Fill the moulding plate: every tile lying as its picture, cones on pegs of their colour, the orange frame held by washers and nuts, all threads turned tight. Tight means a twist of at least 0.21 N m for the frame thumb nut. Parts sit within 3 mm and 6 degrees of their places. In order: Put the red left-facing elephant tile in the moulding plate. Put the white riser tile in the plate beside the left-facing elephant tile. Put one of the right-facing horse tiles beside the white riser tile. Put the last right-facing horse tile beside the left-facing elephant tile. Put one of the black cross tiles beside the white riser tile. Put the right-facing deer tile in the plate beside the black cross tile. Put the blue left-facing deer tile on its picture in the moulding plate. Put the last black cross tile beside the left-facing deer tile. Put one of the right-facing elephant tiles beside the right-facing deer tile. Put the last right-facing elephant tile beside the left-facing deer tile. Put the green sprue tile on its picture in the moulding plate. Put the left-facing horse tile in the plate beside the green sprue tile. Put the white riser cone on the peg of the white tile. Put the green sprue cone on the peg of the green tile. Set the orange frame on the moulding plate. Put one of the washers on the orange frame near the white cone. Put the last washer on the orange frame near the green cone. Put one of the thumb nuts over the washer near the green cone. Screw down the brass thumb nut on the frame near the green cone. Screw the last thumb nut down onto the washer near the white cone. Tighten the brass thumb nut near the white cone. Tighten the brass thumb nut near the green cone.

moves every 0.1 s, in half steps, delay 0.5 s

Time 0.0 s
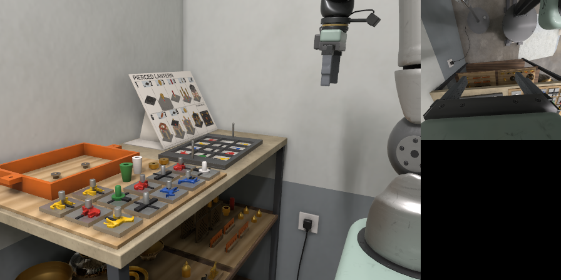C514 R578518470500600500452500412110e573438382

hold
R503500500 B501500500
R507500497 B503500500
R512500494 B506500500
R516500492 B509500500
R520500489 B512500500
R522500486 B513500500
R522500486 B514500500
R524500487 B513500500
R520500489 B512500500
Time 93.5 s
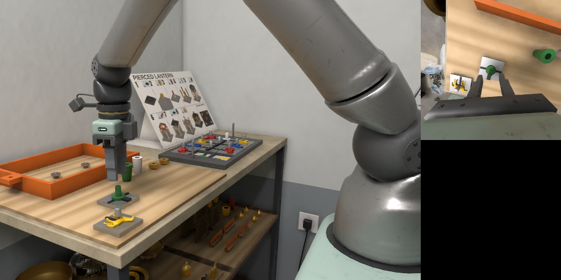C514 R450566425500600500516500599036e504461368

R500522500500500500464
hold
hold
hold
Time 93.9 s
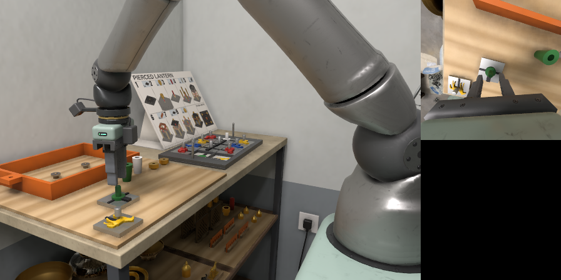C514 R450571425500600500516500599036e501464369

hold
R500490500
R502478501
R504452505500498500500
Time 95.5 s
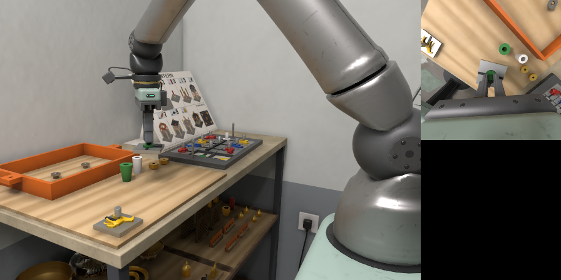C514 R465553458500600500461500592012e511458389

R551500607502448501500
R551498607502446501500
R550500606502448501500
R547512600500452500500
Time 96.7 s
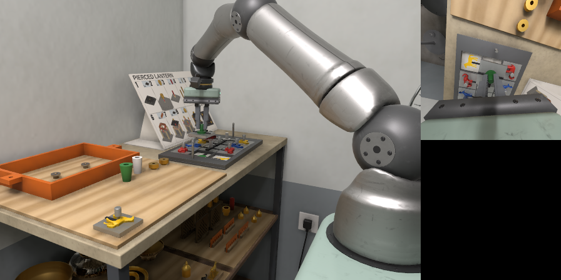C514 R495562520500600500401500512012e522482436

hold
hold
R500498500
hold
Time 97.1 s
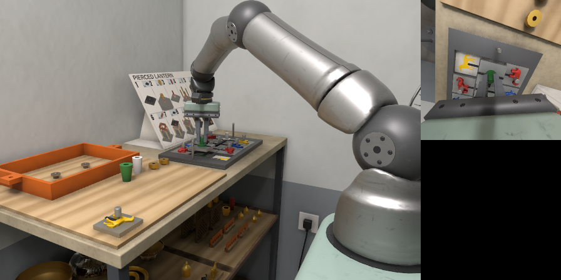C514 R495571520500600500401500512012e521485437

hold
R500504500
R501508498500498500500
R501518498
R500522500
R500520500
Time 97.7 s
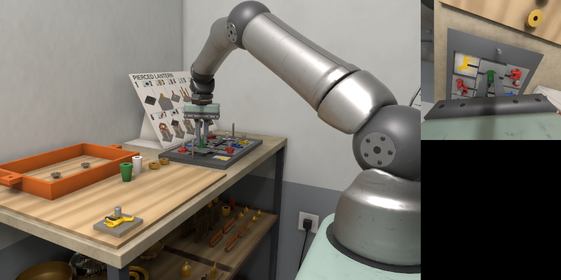C514 R495571520500600500401500512012e520485437

R500510500
R498504499
hold
R500500500
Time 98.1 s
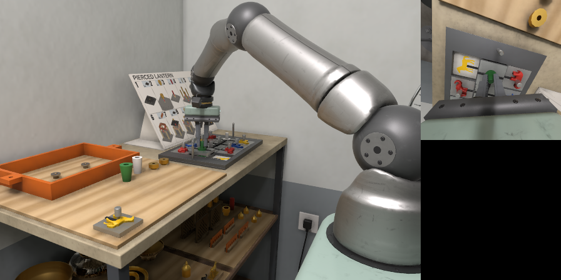C514 R495575520500600500401500511012e520486438

hold
R500500500499500502518
hold
hold
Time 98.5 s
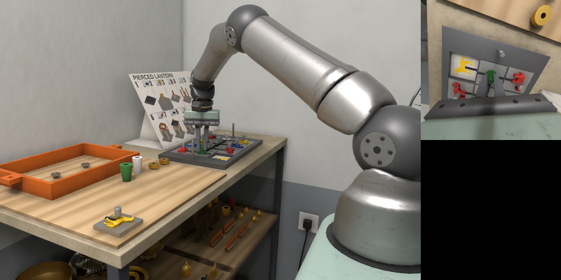C514 R495576520500600500401500511012e520487438

hold
R500498500500500500506
R500490500
R501476498
R496448488
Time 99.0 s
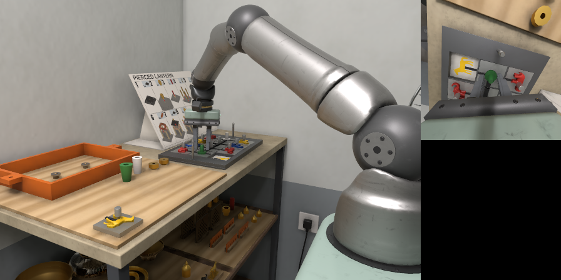C514 R495576520500600500401500511030e520487438

R491426471
R480432435
R471452403
R463472386
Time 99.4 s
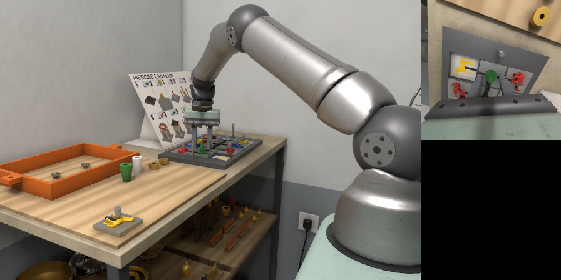C514 R495575520500600500401500511036e521486438

R464490381
R462500380
R462500377498498499500
R464500379
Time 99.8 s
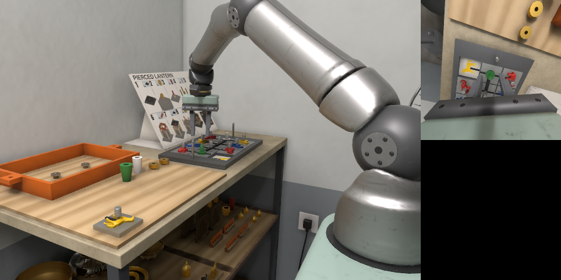C514 R491561509499600500401499511036e520471425

R462500380
R461500379
R462498380
R462498380
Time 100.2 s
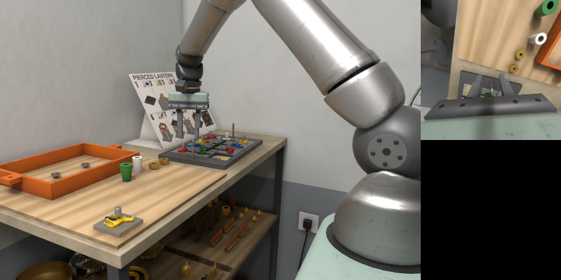C514 R483559482499600500401499511036e520459407

R464500379498498499500
R464500379
R462500380
R462500380
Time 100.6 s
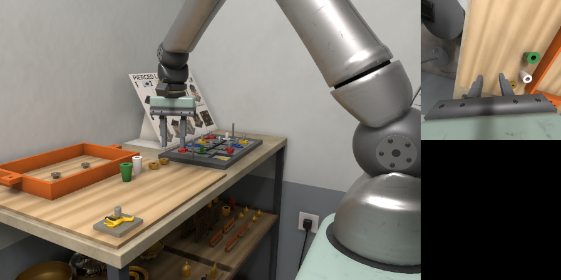C514 R475559455500600500401500510036e522451392

R462500380e501492450
R465502390500498500500
R471508406
R483522441
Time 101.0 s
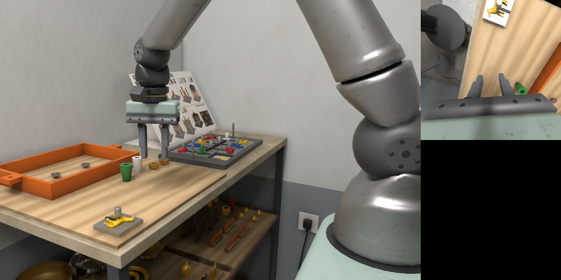C514 R467559428500600500400500509036e525448380

R490536473
R496534492
R500522497
R502510501
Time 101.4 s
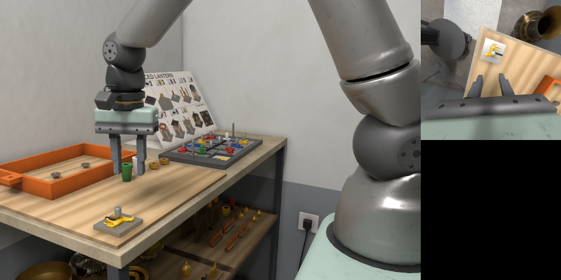C514 R459559403500600500400500509036e524447371

hold
R500500500
hold
hold
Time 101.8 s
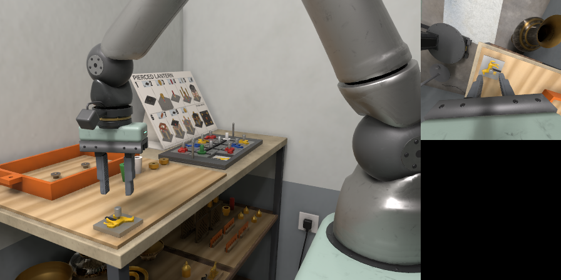C514 R457565397500600500400500509036e521449370

hold
R498508499
R498518496
R500530497
R500538500
R499534502
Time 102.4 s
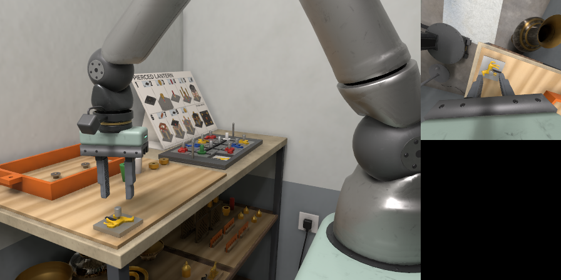C514 R457566397500600500400500509036e520449370

R500522500500500500464
R500510500
hold
hold
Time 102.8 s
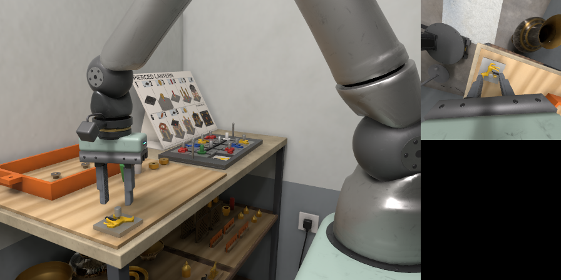C514 R457571396500600500400500508036e517451370

R500498500
R500490503
R503478507
R513476526
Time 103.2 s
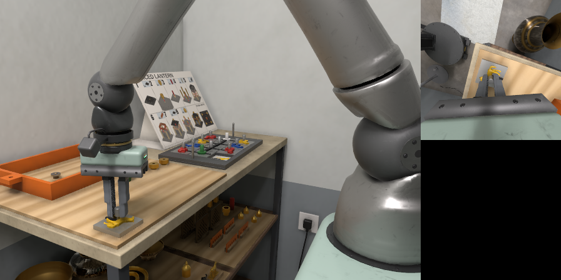C514 R457575396500600500400500508012e515452370

R525478552
R537486583
R546494601
R550498609500498500500
R552496610
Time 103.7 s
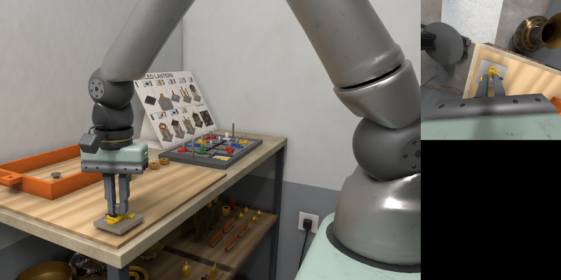C514 R457572398500600500400500508012e517451371

R552496610
R552498610
R552498610
R552498610500498500500
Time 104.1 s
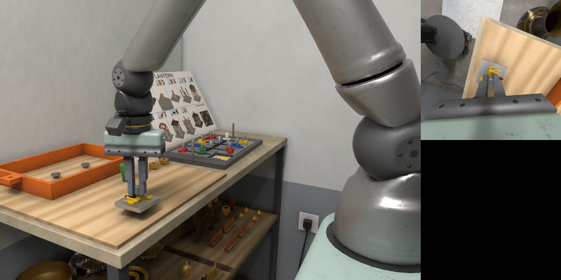C514 R466570417500600500400500508012e521450380

R552496610
R552496610
R550496609
R550498609
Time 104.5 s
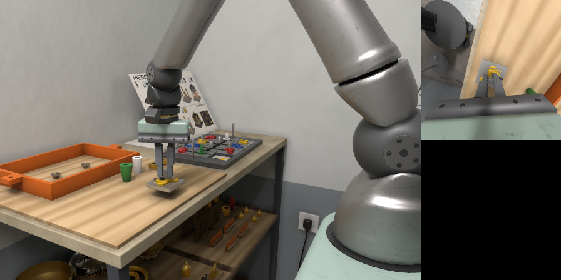C514 R477569442500600499400500508012e522451392

R552498610502498501500
R552496610
R550496609
R549498608
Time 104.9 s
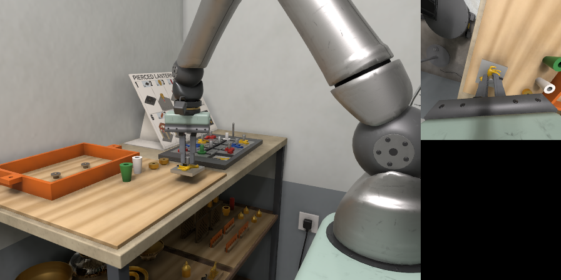C514 R489569466500600499400500507012e523456405

R547498597501498498500
R538498581
R521502549
R509508521
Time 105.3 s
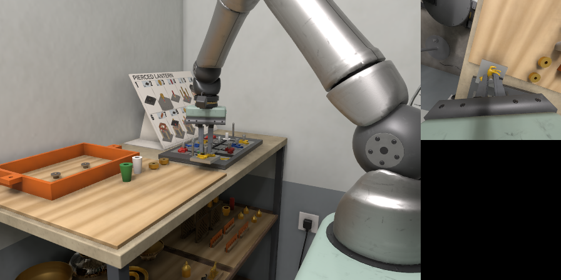C514 R501568491500600499400500506012e525463420

R502510504502500501500
R500514500
R498510499
hold
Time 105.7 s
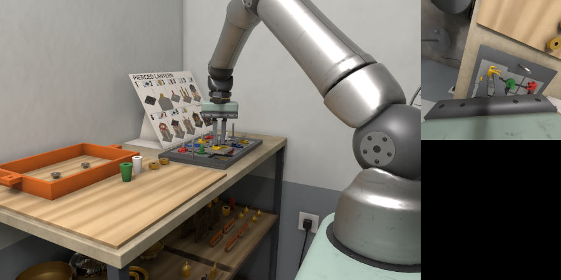C514 R510568511500600499400500505012e528472432

hold
hold
hold
R501504498
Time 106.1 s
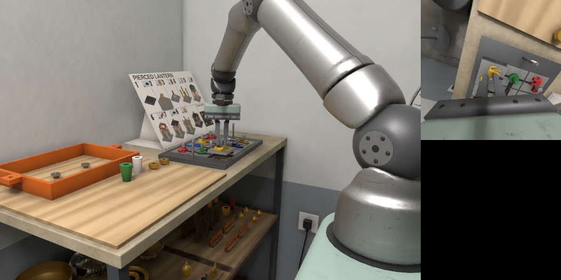C514 R510571512500600500400500505012e528473433

R502510497
R500518497
R498522499
R500518500
R500512500
hold
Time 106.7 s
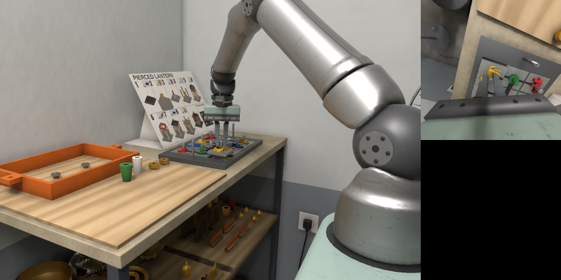C514 R510572512500600500400500505012e528473433

R501502498
hold
hold
R500502500500500500518
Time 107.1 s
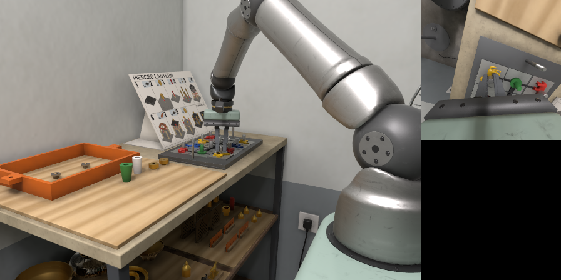C514 R510576512500600500400500505012e527474434

hold
hold
hold
R500494500500500500520
R500482500
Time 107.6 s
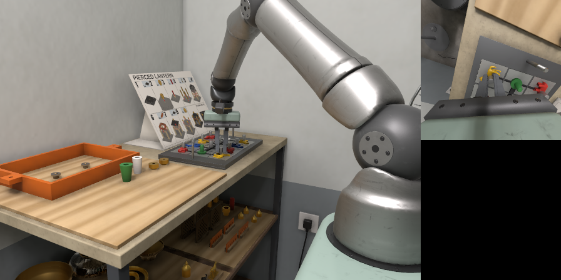C514 R510576512500600500400500505017e527474434

R493462495498506499500
R479438488496514499500
R454434472490532503500
R425454454485554504500
